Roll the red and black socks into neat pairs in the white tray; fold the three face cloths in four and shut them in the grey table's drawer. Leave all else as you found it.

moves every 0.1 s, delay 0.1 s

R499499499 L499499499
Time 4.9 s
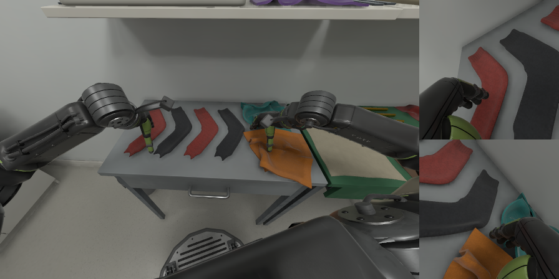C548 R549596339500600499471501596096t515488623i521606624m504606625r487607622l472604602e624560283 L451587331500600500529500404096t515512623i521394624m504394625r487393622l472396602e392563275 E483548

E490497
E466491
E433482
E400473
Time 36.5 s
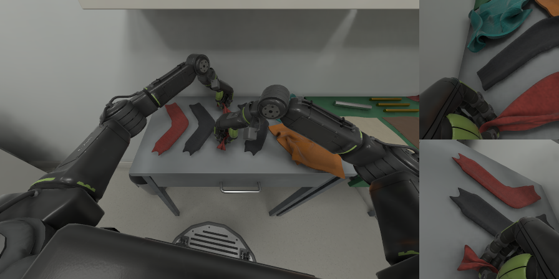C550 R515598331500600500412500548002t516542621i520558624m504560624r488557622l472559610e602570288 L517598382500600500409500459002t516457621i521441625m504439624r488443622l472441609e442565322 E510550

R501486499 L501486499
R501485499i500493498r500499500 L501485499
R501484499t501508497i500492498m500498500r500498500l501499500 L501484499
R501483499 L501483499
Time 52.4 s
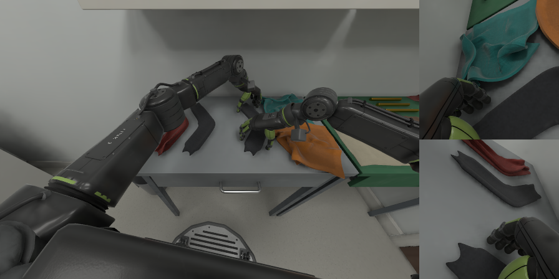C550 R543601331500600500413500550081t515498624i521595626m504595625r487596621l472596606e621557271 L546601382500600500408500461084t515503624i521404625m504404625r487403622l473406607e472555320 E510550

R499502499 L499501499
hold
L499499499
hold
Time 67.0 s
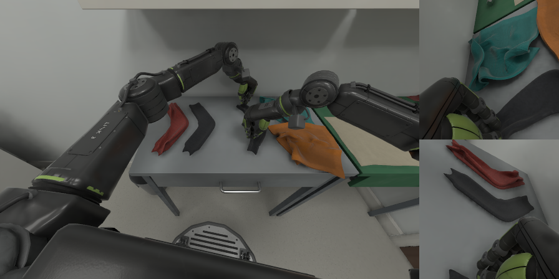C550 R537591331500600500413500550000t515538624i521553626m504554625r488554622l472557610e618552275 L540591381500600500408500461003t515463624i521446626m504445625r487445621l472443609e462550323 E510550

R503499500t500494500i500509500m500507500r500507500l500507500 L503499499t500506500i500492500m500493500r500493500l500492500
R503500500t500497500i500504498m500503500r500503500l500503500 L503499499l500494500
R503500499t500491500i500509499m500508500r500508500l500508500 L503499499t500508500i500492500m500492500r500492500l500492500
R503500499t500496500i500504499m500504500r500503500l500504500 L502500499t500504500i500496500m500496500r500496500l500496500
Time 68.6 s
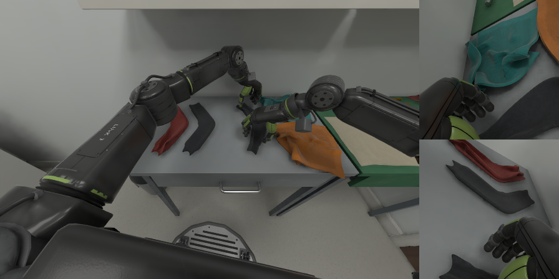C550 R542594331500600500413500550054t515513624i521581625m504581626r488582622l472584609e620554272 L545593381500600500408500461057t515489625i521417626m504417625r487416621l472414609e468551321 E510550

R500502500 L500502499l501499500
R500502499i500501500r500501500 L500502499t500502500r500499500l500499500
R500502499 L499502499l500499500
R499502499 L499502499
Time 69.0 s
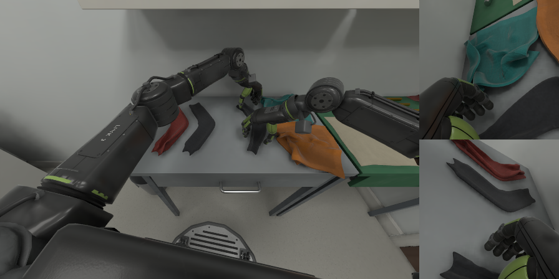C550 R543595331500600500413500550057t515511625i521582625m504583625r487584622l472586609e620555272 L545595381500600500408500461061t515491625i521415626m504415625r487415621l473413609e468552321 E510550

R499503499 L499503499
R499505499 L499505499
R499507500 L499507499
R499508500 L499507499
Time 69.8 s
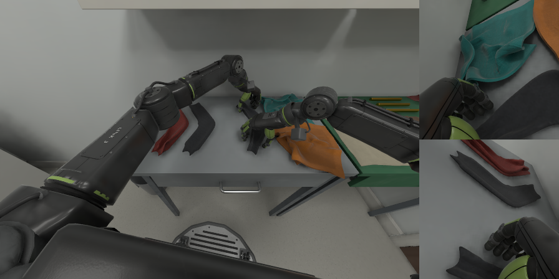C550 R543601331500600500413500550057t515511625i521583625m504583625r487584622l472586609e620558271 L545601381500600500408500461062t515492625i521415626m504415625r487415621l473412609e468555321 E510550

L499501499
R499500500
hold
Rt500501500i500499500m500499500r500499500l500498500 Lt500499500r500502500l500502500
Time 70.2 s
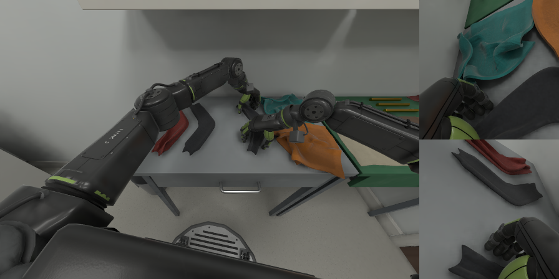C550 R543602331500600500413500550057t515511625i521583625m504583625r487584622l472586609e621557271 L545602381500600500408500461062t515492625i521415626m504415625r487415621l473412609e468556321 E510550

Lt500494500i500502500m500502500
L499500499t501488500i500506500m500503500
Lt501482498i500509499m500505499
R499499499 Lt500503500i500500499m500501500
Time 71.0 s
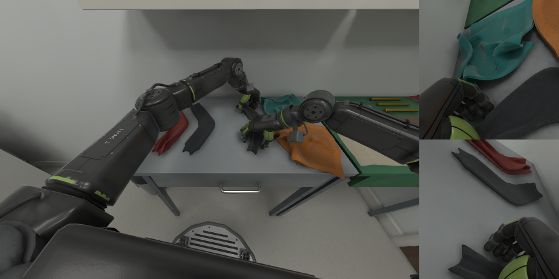C550 R543602331500600500413500550051t515514625i521580625m504581626r488580622l472582609e620557271 L545602381500600500408500461054t515488624i521419625m504419625r487418621l473416609e469556321 E510550

Rt500502500i500497500m500496500r500498500l500498500 Lt501500500r500503500l500503500
Rt500505500m500498500 Lt500493500i500503500m500501500
Rt501511498i500494499m500496499 Lt501487499i500506500m500503500
Rt500499500i500499500m500499500 Lt501482497i500509499m500504499
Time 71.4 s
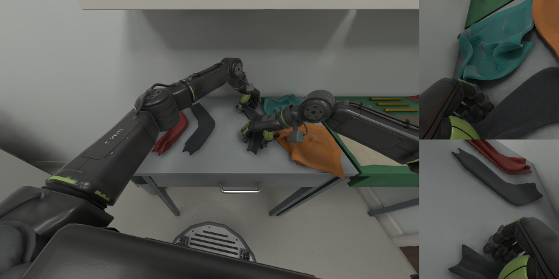C550 R543602331500600500413500550042t515520624i521576625m504578625r488579622l472580609e621557271 L545602381500600500408500461049t515484624i521420625m504420625r487421621l473419609e468556321 E510550

Rt500499500r500495500l500496500 Lt501483497i499510499m500506499r500504500l500503500
Ri500500501m500498500r500497500l500497500 Lt501487498i499509499m500506500r500507500l500507500
Rt500503500i500496500m500495500r500495500l500495500 Lt500492499i500508499m500506500r500508500l500508500
Rt500501500i500499500m500499500r500495500l500495500 Lt500494499i500507499m500506500r500507500l500508500
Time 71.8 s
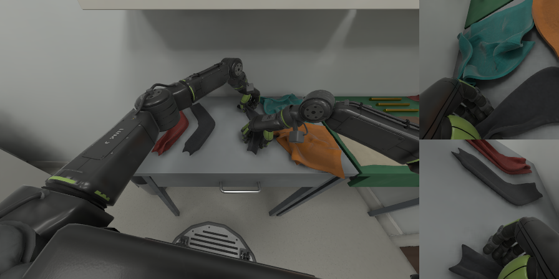C550 R543602331500600500413500550041t515519624i521575626m504575625r488575622l472577609e620557271 L545602381500600500408500461022t517466622i520431624m504427625r487427621l473425609e468556321 E510550

Rt500506499i500497499m500499499r500495500l500495500 Lm500505500r500507500l500506500
Rt501512498i500494499m500498499r500496500l501496500 Lt499501501i500502500l500505500
Rt501517496i500491498m500495499 Lt499504502i500500501r500505500l500504500
Rt501514497i500492499r500498500l500498500 Lt499506502i500499501l500503500
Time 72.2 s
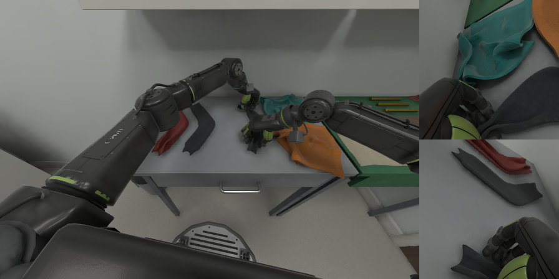C550 R543602331500600500413500550025t516530623i521568624m504572624r488569622l473571609e620557271 L545602381500600500408500461017t516465622i521435624m504431624r487434621l472432609e468556321 E510550

Rt500510498i500494499m500495500r500497500l500497500 Ll500502500
Ri500495500m500496500r500496500l500496500 Lt500504501i500498501r501500500l501500500
Rt500504500m500496500r500496500l500496500 Lt500503502i500499501m500503501r500498500l500498500
Rt500504499i500496499m500496499r500496500l500496500 Lt500498500m500500501r500501500l500501500
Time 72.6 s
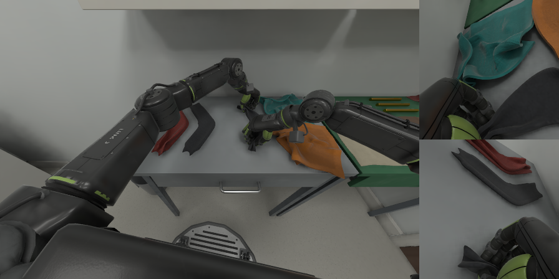C550 R543602331500600500413500550009t516540621i521561624m504567624r488566622l472567609e621557271 L545602381500600500408500461022t515470624i521435625m504432625r488435621l473433609e469556321 E510550

Rt500504499i500496499m500496499r500496500l500496500 L499499499t501489497i500504499m500502499r500502500l500502500
Rt500501500i500498500m500497500r500496500l500496500 Lt501485496i500507498m500503499r500504500l500504500
hold
Rt500503499i500497499m500498500r500498500l500498500 Lt500493498i500505499m500503500
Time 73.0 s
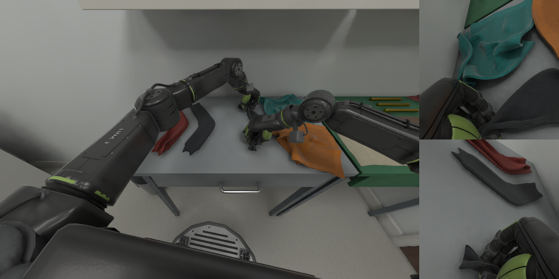C550 R543602331500600500413500550004t516542621i521559624m504563624r488561622l472563609e620557271 L545602381500600500408500461006t516458621i521440624m504435624r487438621l473436609e469556321 E510550

Rt500505499i500496499m500497500r500498500l500498500 Lt500495498i500504499m500503499r500502500l500502500
Lt500495498i500505499
Rt500505499i500496500m500498500r500498500 Lm500502500r500502500l500502500
Ri499494499m500498500r500498500l500498500 Lt500495499
Rt500506498m500497499r500498500 Li500505499m500502500l500501500
Ri499493498r500498500l500498500 Lt501494498r500501500l500501500
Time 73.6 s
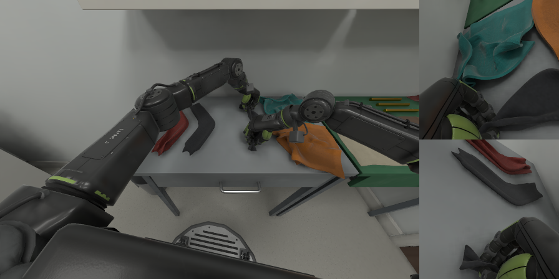C550 R543602331500600500413500550001t516543621i521558624m504560624r488558622l472560609e621557271 L545602381500600500408500461003t516457621i521441624m504438624r487441621l472439609e468556321 E510550

Rt501507497r500498500l500498500 Lt501493497i500506498m500503499r500502500l500502500
Rm500498500 Li499507498
Lt500493498
hold
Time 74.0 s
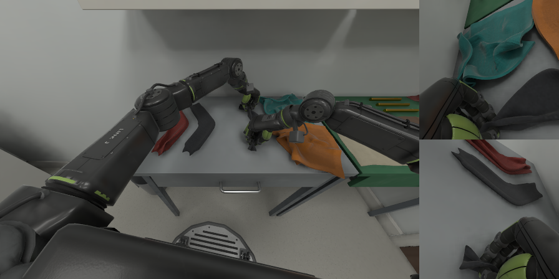C550 R543602331500600500413500550001t516542621i520558625m504559624r488556622l472558609e621557271 L545602381500600500408500461002t516457622i520441625m504440624r487443621l472441609e468556321 E510550

Rt501508498i500493498 Li500507498
Rt501508497m500498499r500499500 Lt501492497m500502500r500501500l500501500
Rt501509497l500499500 Li500508498
Ri500492497m500497499r500498499
Lt500491497m500503499r500501500l500501500
Li500508497
Lr500501500l500501500
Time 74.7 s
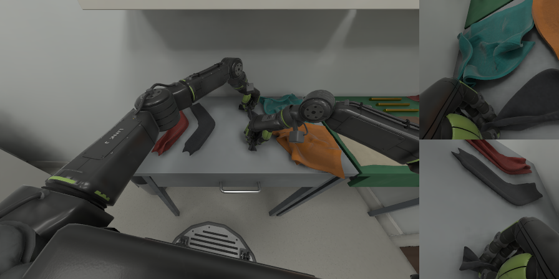C550 R543602331500600500413500550000t516543622i521558625m504558624r488554621l472557609e621557271 L545602381500600500408500461001t516457622i521441625m504441624r487444621l472442609e468556321 E510550

Li500509497r500501500l500501500
Li499509497
hold
R499496499 L498497498
R498491499 L498491499
R497486499 L497487499t501490496
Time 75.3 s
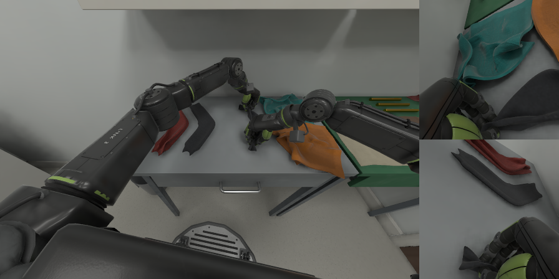C550 R542600331500600500413500550000t516543622i521558625m504558624r488554621l472557609e620557271 L545600381500600500408500461001t516457622i521441625m504441624r487445621l472443609e468555321 E510550

R496485499 L496485499m500503499
R496486499 L495486499
R495488499 L494487499
R494489500 L494489499r500501500e494493502
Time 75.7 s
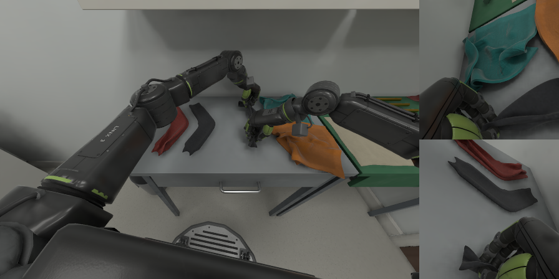C550 R541595331500600500413500550000t516543622i521558625m504558624r488554621l472557609e620555273 L544595381500600500408500461000t516457622i521441625m504441624r487445621l472443609e466553322 E510550

R493490500 L493491499l500501500e494493501
R491492499 L490492499
R486494499 L485493499
R479495499 L478494499
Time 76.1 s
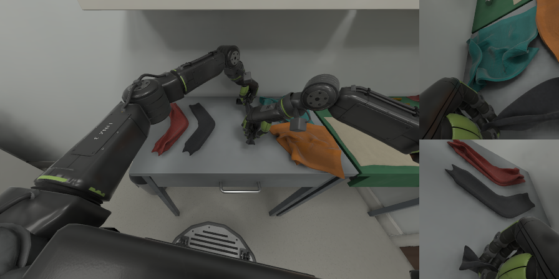C550 R537592331500600500413500550000t516543622i521558625m504558624r488554621l472557609e618553275 L540592381500600500408500461000t516457622i521441625m504441624r487446621l472444609e461551323 E510550

R470495499 L469495499
R464495499500499500500 L462495499500499499500
R460495499e477494524 L458495499
R458496499e475492523 L456496499
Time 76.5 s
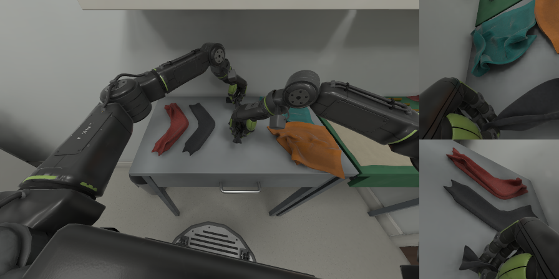C550 R523591331500600500413500549000t516543622i521558625m504558624r488554621l472557609e610551284 L525590381500600500408501460000t516457622i521441625m504441624r487446621l472444609e445551324 E510550

R458497499500499500500 L457497498499499501500e463500497
R461497499 L460498498e466498495
R466497499 L465496499500499500500
R473499499 L472499499
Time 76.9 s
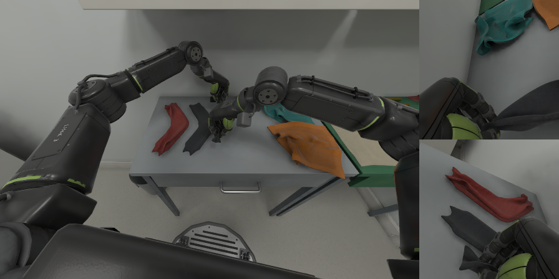C550 R507590331501600500412501548000t516543622i521558625m504558624r488554621l472557609e598548293 L508590380500600500409500458000t516457622i521441625m504441624r487446621l472444609e430551322 E510550

R478500498501499501500 L478499499
R482500499 L482501499
R484502499 L483502499
R484503499500500500500 L483503499
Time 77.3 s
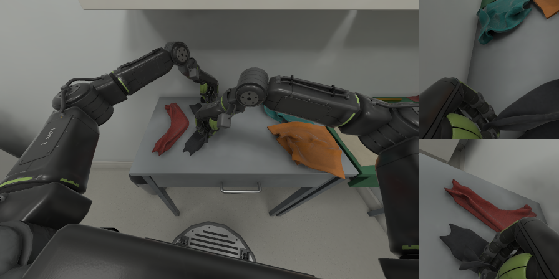C550 R498590331500600500412500547000t516543622i521558625m504558624r488554621l472557609e591549297 L499590380500600500409500458000t516457622i521441625m504441624r488446621l472444609e423553320 E510550

R485504499 L484503499500499500500
R486505499500499500500 L486505499
R487506498 L488506499
R489507499 L489508499
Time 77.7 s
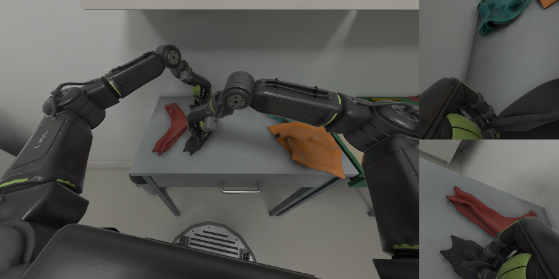C550 R491593331500600500411500546000t516543622i521558625m504558624r488554621l472557609e586550299 L492593380500600500409500458000t516457622i521441625m504441624r487446621l472444609e419554318 E510550

R491508499 L490508499
R493510499 L493508499
R495510499 L496509498
R497508499 L498509499
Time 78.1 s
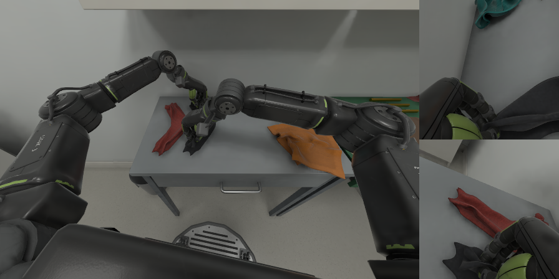C550 R488597331501600500411501546000t516543622i521558625m504558624r488554621l472557609e583552300 L489597380500600499409500458000t516457622i521441625m504441624r488446621l472444609e416557317 E510550

L499504499
hold
R501499499
hold
hold
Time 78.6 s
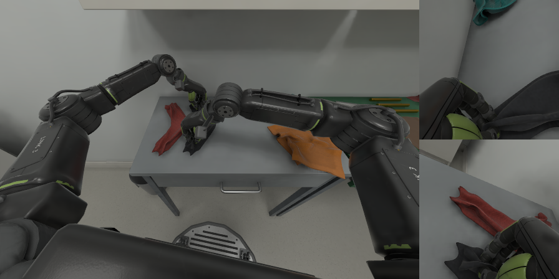C550 R488599331500600500411500546000t516543622i521558625m504558624r488554621l472557609e583553301 L489599380500600500409500458000t516457622i521441625m504441624r487446621l472444609e416558317 E510550

hold
R502499499 L502498499
hold
L502499500
L501499500
L501499499500499500500
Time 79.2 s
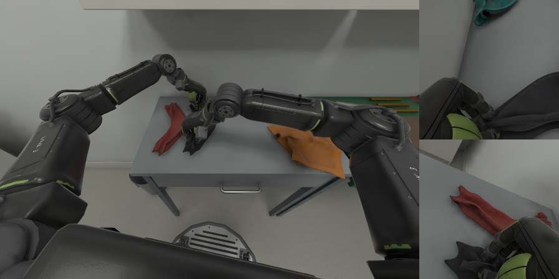C550 R488599331500600500411500546000t516543622i521558625m504558624r488554621l472557609e583553300 L489598380500600500409500458000t516457622i521441625m504441624r487446621l472444609e416557317 E510550

hold
R501500498 L500500498
R501502498 L501501498e499496500
R501503498e499500501 L501502498e500499500
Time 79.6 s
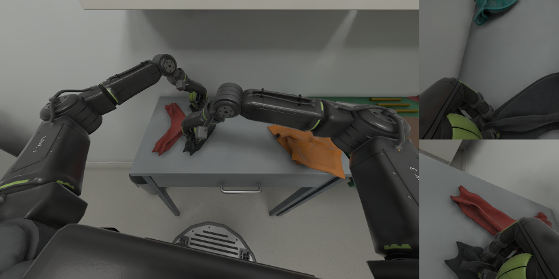C550 R488599331500600500411500546000t516543622i521558625m504558624r488554621l472557609e583553300 L489599380500600499410500457000t516457622i521441625m504441624r488446621l472444609e416557317 E510550

R501501497 L501500499e501502500
R500499498 Le501501500
L501500499t501491496
Lt501492497i500508497
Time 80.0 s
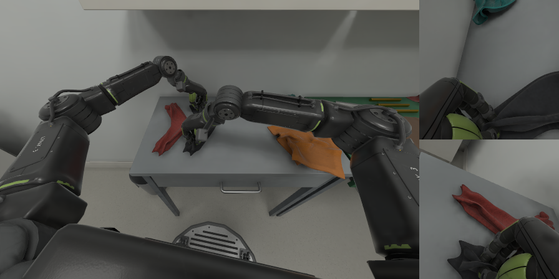C550 R488600330500600500411500546000t516543622i521558625m504558624r488554621l472557609e583553300 L489600380500600499410500457000t516457622i521441625m504441624r488446621l472444609e416557317 E510550

hold
Rt500506498i499494498m501498499r500501500l500501500 Lt500495498i500506498m500501500r500499500l500498500
R501499499t499498500i500498499m501501500r500504500l500504500 Lt499503500i500502499m500499500r500495500l500495500
Rt499491502i500502500m500503501r500507500l500506500 Lt499509502i500499500m500498501r500493500l500493500
Rt499490503i500503501l501506500 Lt499510502i500498500m500498501r500494500
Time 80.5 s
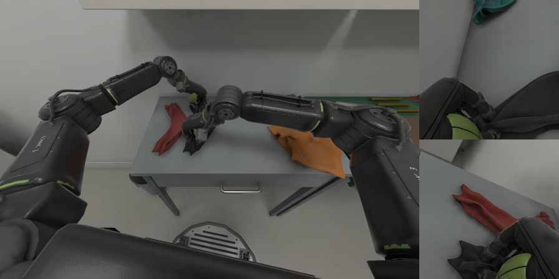C550 R488600330500600500411500546006t515538623i521559625m504560625r488559621l472561609e583553300 L489600380500600499410500457006t515462623i521441625m504440625r487441621l472439609e416557317 E510550

Rt499491503 Lt499509502i500497501
Rt500493501i500505500m500504500r500504500l500505500 Lt500507501i500496500m500496500r500496500l500496500
Rt500495500i500504500m500505500r500505500l500505500 Lt500505500i500495500m500495500r500495500l500495500
hold
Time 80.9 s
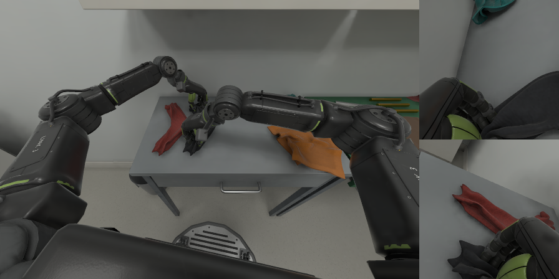C550 R488600330500600500411500546019t515530625i521563625m504563625r488564621l472566609e583553300 L489600380500600499410500457018t515470624i521437625m504437625r487436621l472434609e416557317 E510550

hold
Rt500497500i500503500m500503500r500503500l500502500 Lt500503500i500496500m500497500r500497500l500497500
Rt500495500i500505500m500504500r500504500l500504500 Lt500505500i500495500m500495500r500495500l501495500
Rm500504500l500504500 Lr500496500
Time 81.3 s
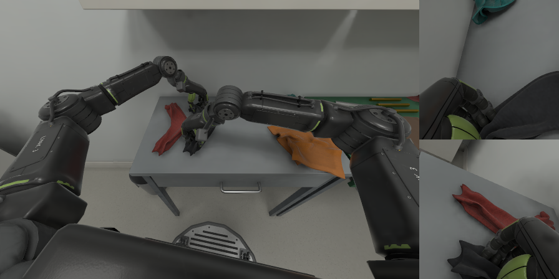C550 R488600330500600500411500546026t515526624i521567626m504567625r488568621l473570609e583553300 L489600380500600499410500457026t515473624i521432625m504432625r487432621l472430609e416557317 E510550

hold
Rt500497500i500503500m500503500r500503500l500503500 Lt500504500i500497500m500497500r500497500l500497500
Rt500495500i500505500m500505500r500505500l500505500 Lt500505500i500495500m500495500r500495500l500495500
hold
hold
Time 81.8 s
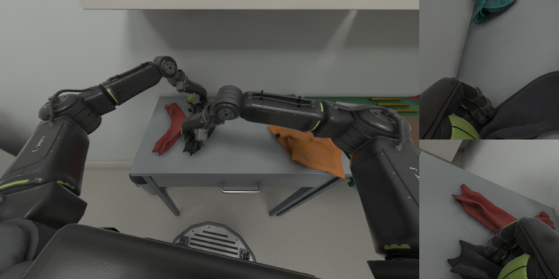C550 R488600330500600500411500546037t515521624i521573626m504573625r487573621l472575609e583553300 L489600380500600499410500457037t515479624i521427625m504427625r487426621l473424609e416557317 E510550

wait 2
Rt500497500i500503500m500503500r500503500l500503500 Lt500504500i500497500m500497500r500496500l500497500
Rt500496500i500504500m500504500r500505500l500504500 Li500496500m500496500l500496500
Rr500504500l500504500 Lt500504500
hold
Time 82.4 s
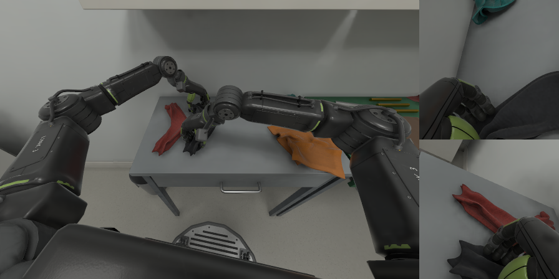C550 R488600330500600500411500546046t515517624i521577626m504578625r487578621l472580609e583553300 L489600380500600499410500457046t515484624i521422625m503422625r487422621l473420609e416557317 E510550

Rt500497500i500503500m500502500r500502500l500503500 Lt500503500i500497500m501497500r500497500l500497500
Rt500496500i500504500m500504500r500504500l500504500 Lt501504500i500496500m501497500r500496500l500496500
Lm500497500
Ll500499500
Rt501497500i500503500m500503500r500503500l500502500 Lt500503500i500497500m500497500r500497500l500498500
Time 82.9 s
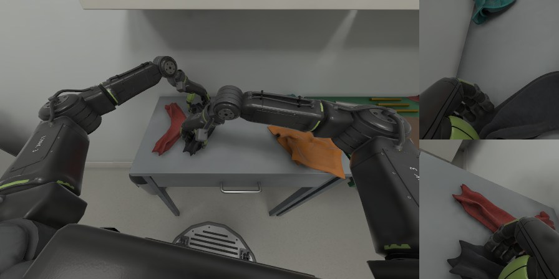C550 R488600330500600500411500546055t514512624i521582626m504582625r487583621l472585609e583553300 L489600380500600499410500457055t515488624i521418625m504418625r487417621l473415609e416557317 E510550

Rl500502500 Ll500498500
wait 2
Rt500498500i500501500m500501500r500501500l500501500 Lt500502500m500499500r500499500l500499500
hold
Lt500501500
R501496499 L501497499
R501493499 L501496499
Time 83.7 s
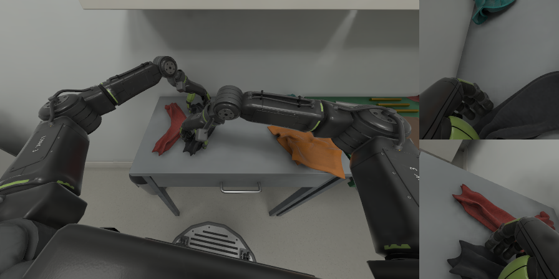C550 R488600330500600500411500546061t515508625i521585626m504585625r487585621l472588609e583553300 L489600380500600499410500457061t515492624i522416625m504415625r487414621l472412609e416557317 E510550

R501489499 L501493499
R500486499 L501491499
R500484499 L501489499
R501485498 L500488498
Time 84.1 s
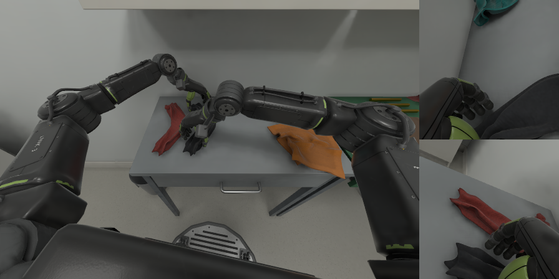C550 R488595330500600500411500546062t515508624i521585626m504585625r487585621l472588609e583550300 L489597380500600500410500457061t515492624i522416625m504415625r487414621l472412609e416556317 E510550

R503487498 L500486498
R505490499 L501485499
R509491499500502500500 L501484499
R513491498500504500500 L501484499
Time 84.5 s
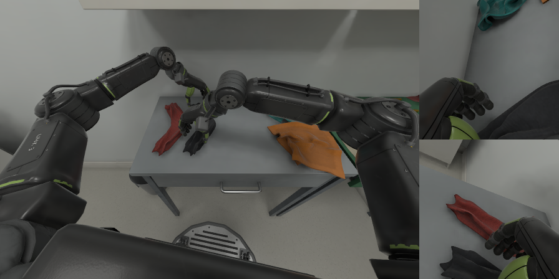C550 R489590330500600500412500547062t515508624i521585626m504585625r487586621l472588609e585548300 L489591380500600500410500457061t515492624i522416625m504415625r487414621l472412609e416553317 E510550

R518492497500505500500 L501489499
R522493497500506500500
R526493498500507500500
R529493497500507500500
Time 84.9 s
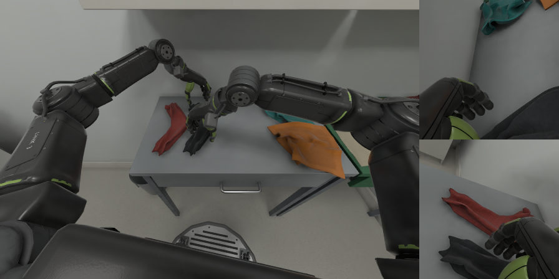C550 R499587329500600500417500555062t515508624i521585626m504585625r487586621l472588609e592547296 L489588380500600499410500457061t515492624i522416625m504415625r487414621l472412609e417552317 E510550

R532493496500508500500e525494485
R534494496500509500500e528493482
R537496496500510500500 L500498499
R538496496500510500500
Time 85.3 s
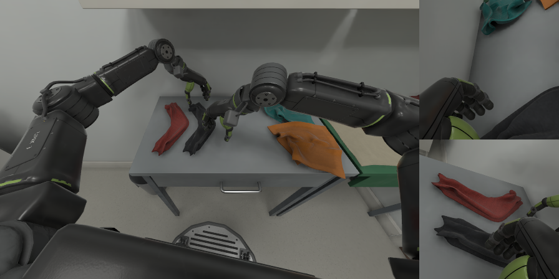C550 R511585328500600500423500564062t515508624i521585626m504585625r487586621l472588609e604544289 L489588380500600499410500457061t515492624i522416625m504415625r487414621l472412609e417552317 E510550

R526497497500507500500
R510499498
hold
hold
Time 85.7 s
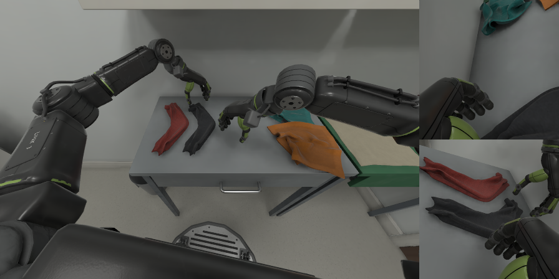C550 R520584328500600500429500570062t515508624i521585626m504585625r487586621l472588609e609545285 L489588380500600499410500457061t515492624i522416625m504415625r487414621l472412609e416552317 E510550

hold
hold
L501501496502500497500
L501503494504501494500
